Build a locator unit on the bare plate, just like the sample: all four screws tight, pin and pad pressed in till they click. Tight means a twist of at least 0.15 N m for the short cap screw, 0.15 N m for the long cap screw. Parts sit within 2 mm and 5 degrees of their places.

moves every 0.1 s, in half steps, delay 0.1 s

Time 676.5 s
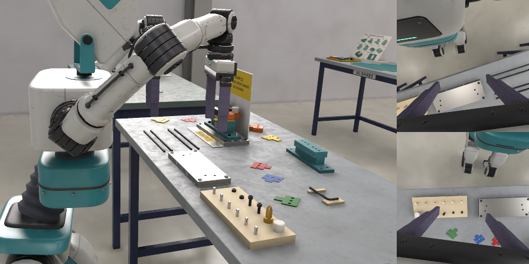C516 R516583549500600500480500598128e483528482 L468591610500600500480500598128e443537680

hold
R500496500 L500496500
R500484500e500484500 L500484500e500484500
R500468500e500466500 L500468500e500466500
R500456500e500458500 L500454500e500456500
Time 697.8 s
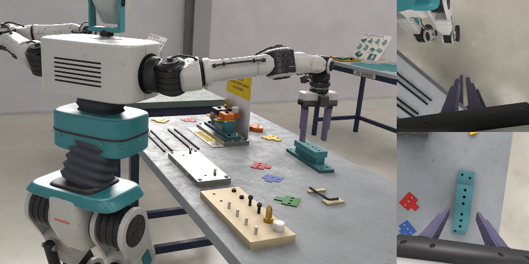C516 R608618640500600500596500528074e561544581 L400603692500600500404500528017e326545682

R496530507500498500500
R493556512
R496558507
R499544502
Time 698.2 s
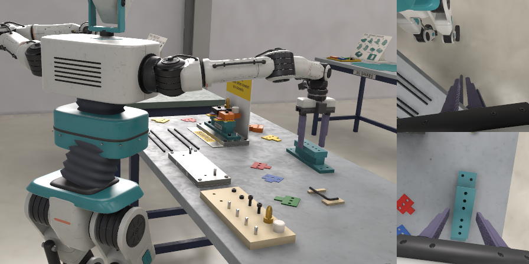C516 R607627641500600500596500529074e561547583 L400603692500600500404500528017e326545682

R500524500
R500506500
hold
R500500500500500500460
R500500500500500500460
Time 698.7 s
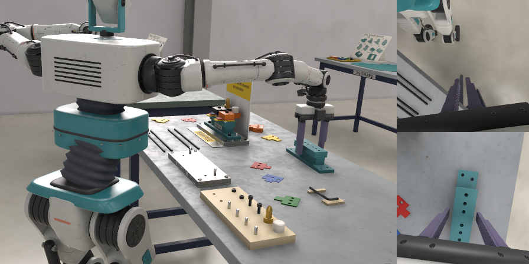C516 R607630641500600500596500529074e561548583 L400603692500600500404500528017e326545682

R500500500500500500460
R500500500500500500460
R500500500500500500490
R500500500500500500490
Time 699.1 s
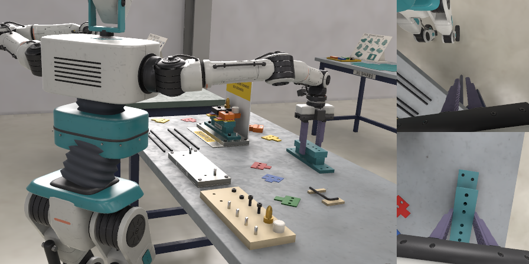C516 R607631641500600500596500529050e561548583 L400603692500600500404500528017e326545682

R500500500500500500490
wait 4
R498466500500504500500
R488432503500510500500
R457408519502520500500
R420406527502530500500
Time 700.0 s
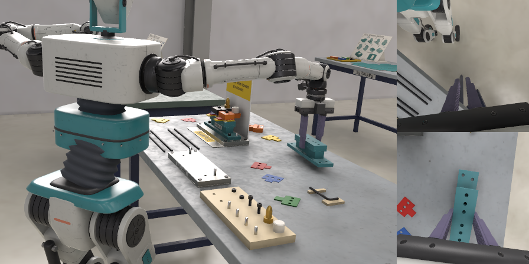C516 R603620642500600500598500521050e561544580 L400603692500600500404500528017e326545682

R395434536502536500500e497466478
R384468538500540500500e496476491
R379488535500544502500e496480501
R376488534502546501500e496482507
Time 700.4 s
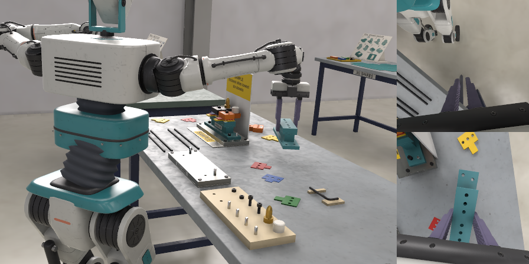C516 R582613649501600499600499494050e561539577 L400603692500600500404500528017e326545682

R373488528500550502500e494480516
R370490525500552502500e491478523
R371490521500554500500e490476527
R372490514500556500500e488474534
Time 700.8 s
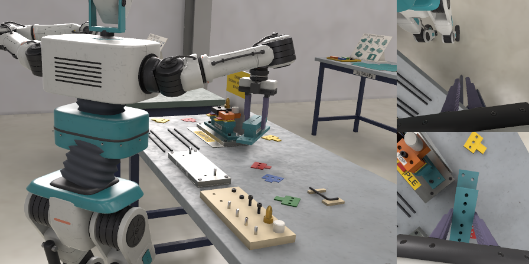C516 R550613656501600499587499450050e559534582 L400603692500600500404500528017e326545682

R372490514502556501500e483470541
R371492512500556502500e477468551
R371492512500556502500e469466561
R371492512500556502500e463466567
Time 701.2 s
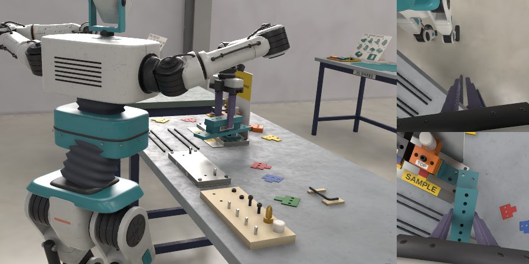C516 R522613659501600500557499418050e554527593 L400603692500600500404500528017e326545682

R371490512500554502500e455464570
R371490512500552502500e444464575
R371492512502550501500e434466576
R371492512502548501500e426470576
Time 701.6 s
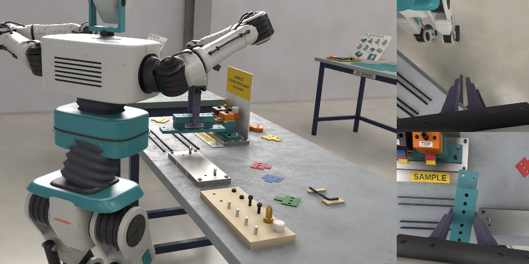C516 R494613661501600500519500402050e542520610 L400603692500600500404500528017e326545682

R371490512500544502500e417472574
R375492512500538502500e411476567
R387494511500530502500e417482555
R404496511500524502500
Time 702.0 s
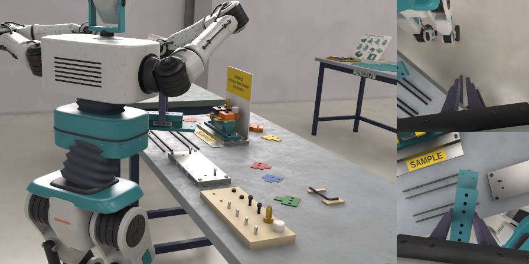C516 R467613663501600499489499401050e523514625 L400603692500600500404500528017e326545682

R426500510502518501500
R448502504502512501500
R472498503
hold
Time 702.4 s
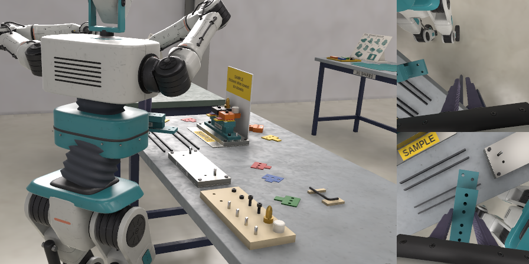C516 R455615665501600500479500402050e513514630 L400603692500600500404500528017e326545682

hold
hold
hold
B500500495
B500500486
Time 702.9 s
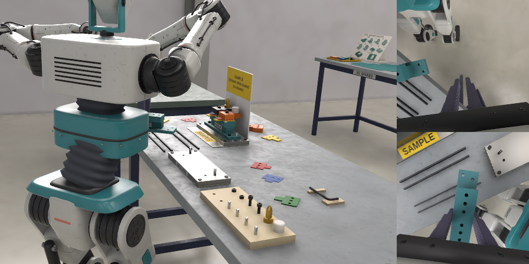C516 R455615665500600500479500402050e514514630 L400603692500600500404500528017e326545683

B500500476
R500492500500502500500 B500500466
L502500499 B500500457
R502494499 B500500450
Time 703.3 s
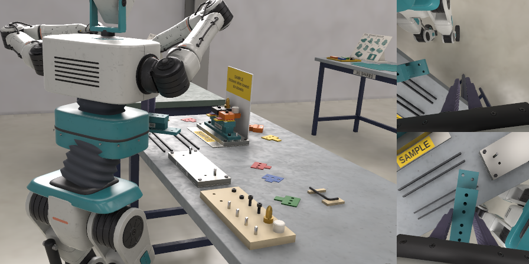C516 R462615662500600500470500405050e517514621 L409603694500600500407500537017e337545693

B500500443
B500500436
R499492498 B500500431
B500500427
